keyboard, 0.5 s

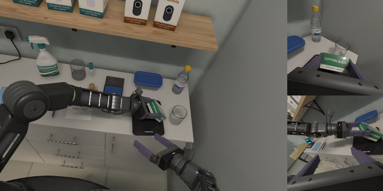R 142 754 321, -62 40 67, 78 40 48, 110. L 200 827 524, 81 51 28, 34 -1 -94, 79. Camera 1750, 13 80 58, 99 -16 0

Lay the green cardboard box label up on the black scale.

L> a19 f28 s10 i1 e1 l1 x1
